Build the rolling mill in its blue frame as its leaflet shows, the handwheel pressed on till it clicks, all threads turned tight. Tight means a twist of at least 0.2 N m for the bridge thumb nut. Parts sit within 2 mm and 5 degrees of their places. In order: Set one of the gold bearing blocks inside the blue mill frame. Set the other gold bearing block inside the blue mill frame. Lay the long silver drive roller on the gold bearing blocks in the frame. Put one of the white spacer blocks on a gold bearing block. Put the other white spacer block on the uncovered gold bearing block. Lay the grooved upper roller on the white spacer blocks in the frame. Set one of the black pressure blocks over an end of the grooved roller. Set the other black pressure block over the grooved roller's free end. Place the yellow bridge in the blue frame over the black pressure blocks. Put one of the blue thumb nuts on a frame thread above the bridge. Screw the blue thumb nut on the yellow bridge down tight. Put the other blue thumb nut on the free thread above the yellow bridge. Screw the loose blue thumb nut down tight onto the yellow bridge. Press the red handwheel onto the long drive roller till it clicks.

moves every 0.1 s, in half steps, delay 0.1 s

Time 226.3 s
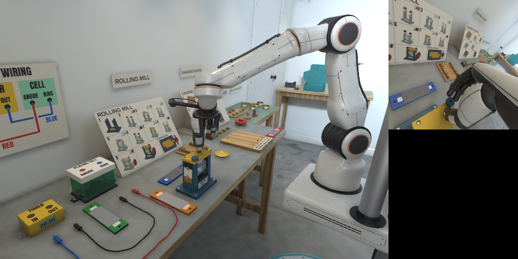C520 R507595460499600505502495600027t522541676i534589678m509588678r486557594l470555584e608494436

Ri500495500m500500499
Rt500504500i500498500
Rt500504500i500501500
Rt500504500
Rt500504500
Rt500504500
Rt500504500
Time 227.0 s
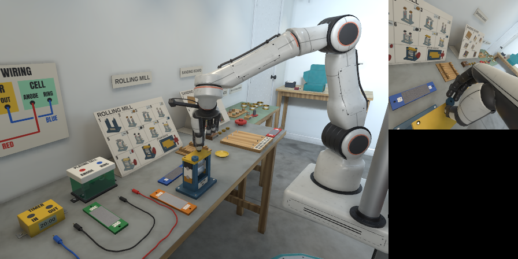C520 R507595460499600505502495600019t522547677i534588678m509589678r486557594l470555584e608494436

Rt500501500i499498500
Rt501515495i498491497m500493497r500500498l500500499
Rt503532487i497482494m499484493r500500496l501500496
Rt505545479i496476491m499478490
Ri496477491r500500496l501501496
Ri496477491r500500496l501501496
Rr500500496
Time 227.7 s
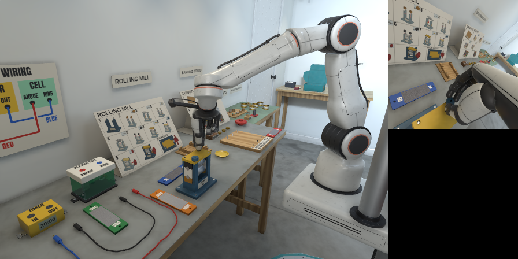C520 R507595460499600505502495600013t522551676i534585678m508585677r486557589l470556580e608494436

Rr499501496l500501497
Rr499501496l500501497
R503500503500502500500
R503500503500514500500r500501496l500501497
R501500504500528500500
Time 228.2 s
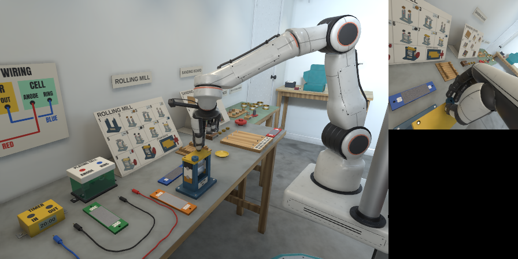C520 R507595460499600505505495600013t523551676i535585678m508585676r486558583l470557575e607495435

R500500503500534500500
R501500504499536498500r500502498l500501499
R503500503499538498500
R503500503499538498500
R504500505500538500500
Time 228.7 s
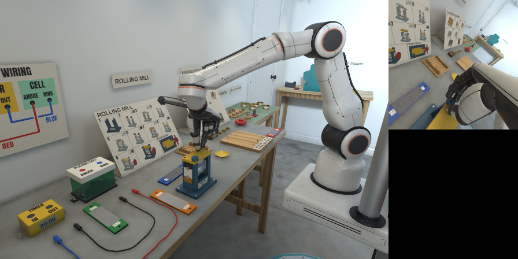C520 R506595460500600505533495594011t518552675i535583677m509585677r486560580l469559573e597499435

R505500503500538500500t512542480r499501500
R507500502499538498500
R507500502499538498500t516542480i495482492m499479490
R507500502499538498500
R508500501499538498500t520543480i495484493m498478489
